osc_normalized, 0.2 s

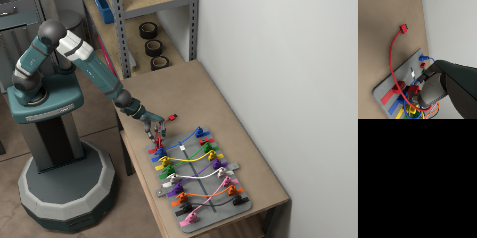R 448 437 75, 60 -4 -80, -2 100 -7, 11, tips 16 29 124, 15 65 125, 7 45 62. Base. Camera 1446 121 1434, -60 25 -76, 38 92 0

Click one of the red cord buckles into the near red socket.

[-0.001, -0.003, -0.008, 0.013, -0.016, 0.003, 1.00, 0.000, 0.000, 0.000, 0.000, 0.000, 0.000, 0.000, 0.000, 0.000, 0.000, 0.000, 0.000]
